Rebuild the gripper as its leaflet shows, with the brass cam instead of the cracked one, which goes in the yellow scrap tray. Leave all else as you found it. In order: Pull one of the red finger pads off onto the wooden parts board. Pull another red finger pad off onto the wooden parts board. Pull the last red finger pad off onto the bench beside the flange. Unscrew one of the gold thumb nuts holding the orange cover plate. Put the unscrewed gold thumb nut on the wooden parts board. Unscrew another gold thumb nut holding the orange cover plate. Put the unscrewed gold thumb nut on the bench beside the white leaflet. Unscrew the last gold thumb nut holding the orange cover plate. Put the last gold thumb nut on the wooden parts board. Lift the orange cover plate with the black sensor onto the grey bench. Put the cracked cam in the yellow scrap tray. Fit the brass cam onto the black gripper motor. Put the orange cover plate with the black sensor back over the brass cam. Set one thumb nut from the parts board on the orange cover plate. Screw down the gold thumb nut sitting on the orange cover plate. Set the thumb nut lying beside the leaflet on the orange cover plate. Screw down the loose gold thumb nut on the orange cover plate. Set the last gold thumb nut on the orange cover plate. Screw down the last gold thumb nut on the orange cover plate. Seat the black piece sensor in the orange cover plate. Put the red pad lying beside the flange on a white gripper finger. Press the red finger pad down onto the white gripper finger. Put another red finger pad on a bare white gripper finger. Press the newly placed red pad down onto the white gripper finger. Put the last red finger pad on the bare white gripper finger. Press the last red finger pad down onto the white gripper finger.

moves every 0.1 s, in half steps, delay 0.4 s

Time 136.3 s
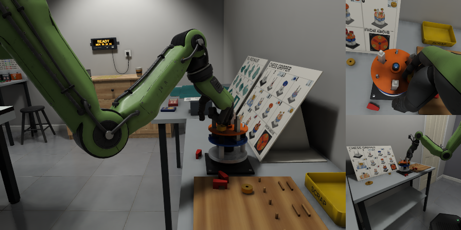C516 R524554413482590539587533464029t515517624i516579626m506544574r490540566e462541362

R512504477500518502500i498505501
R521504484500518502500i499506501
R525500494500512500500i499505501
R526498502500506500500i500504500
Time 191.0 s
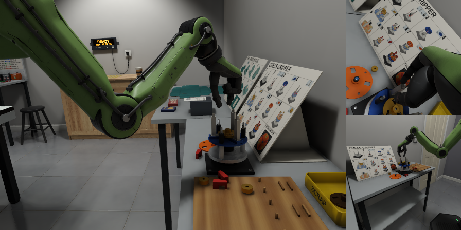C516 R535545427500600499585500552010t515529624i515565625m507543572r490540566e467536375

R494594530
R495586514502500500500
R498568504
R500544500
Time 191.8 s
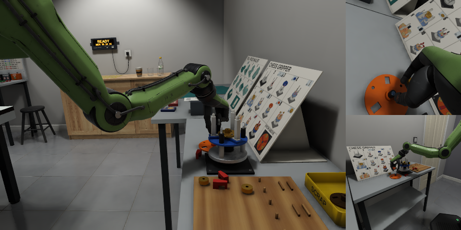C516 R532574449500600500572500569010t515529624i515565625m507543574r490540566e460536385

hold
R502510500
R502522500
R500526500
R500524500
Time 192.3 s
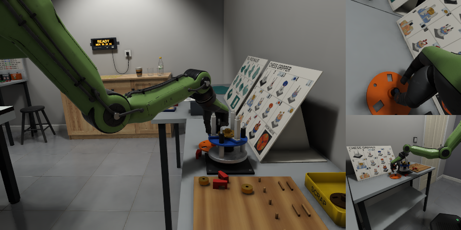C516 R532577449500600500572500569010t515529624i515565625m507543574r490540566e460536385

R500518500
R500512500
R500506500
hold
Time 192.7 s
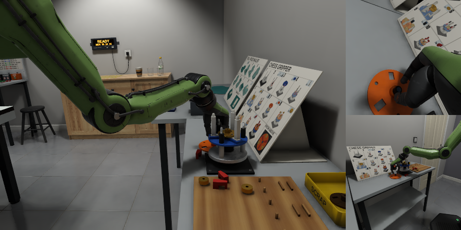C516 R532581449500600500572500569010t515529624i515565625m507543574r490540566e460536385

hold
hold
Rt500505500i500496500
hold
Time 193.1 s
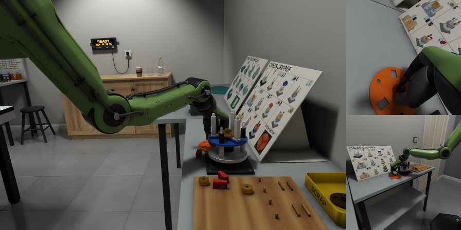C516 R532583449500600500573500569010t515529624i515565625m507543574r490540566e460536384

Ri500496500
Rt500504500i500496500
Rt500499500i500496500
Rt500503499i500497499
Rt501510497i502491497m500500498r500500498
Rt502517494i503486494m500500497r500500497
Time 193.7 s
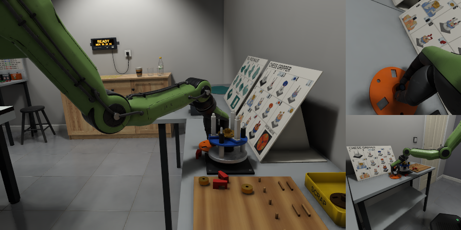C516 R532583449500600500573500569004t515533625i515561626m507543574r490540566e460536384

Rt502518494i503485494
Rm500500497r500500497
Rm500500497r500500497
Rm500500497
Rm500500497r500500497
R500496500
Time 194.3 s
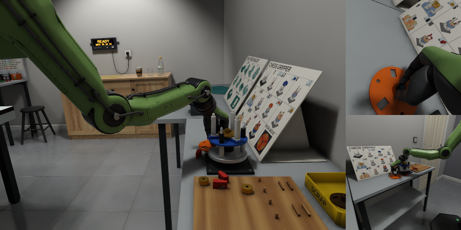C516 R532584449500600500573500569002t515534624i517559625m507543571r490540563e460536384

R500488500m500500497r500501497
R500472500
R500450500m500500497r500501498
R500426500
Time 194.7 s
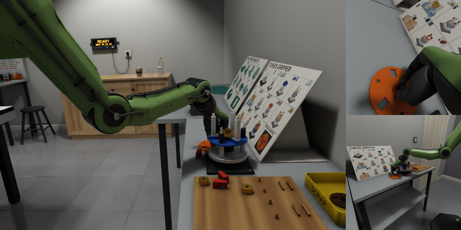C516 R532583449500600500573500569002t515534624i517559625m507543567r490541560e460536384

R500406500
R500394500500498500500m500501499r500501499
R500392498
R501396484498502500500
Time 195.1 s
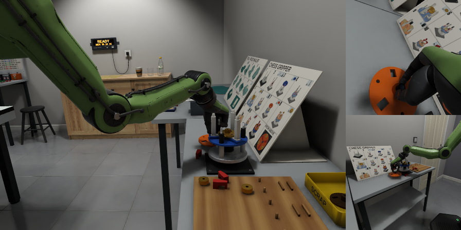C516 R532576449500600500572500569002t515534624i517559625m507544564r490542557e460536385

R505408462498508500500
R509426438500518500500
R512448421502530502500
R513466407502536502500
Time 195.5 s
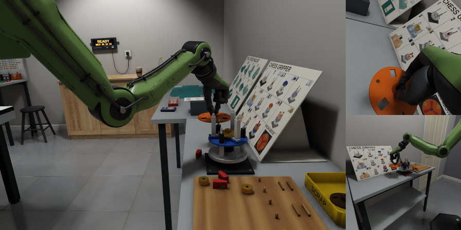C516 R532554449500600500572499569002t515534624i517559625m507544563r490543556e463533387

R514478401500536502500
R513490409498532502500
R512504425498526500500t503516495m500501500
R508514448498518500500
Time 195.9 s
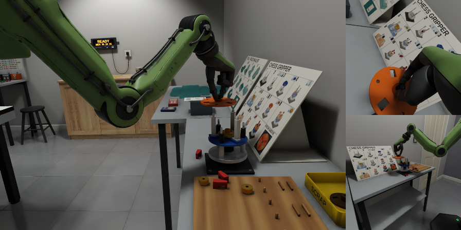C516 R534540435500600501582499557002t515534624i517559625m507544563r490543556e468533383

R504520474
R500518494
R500510500
hold
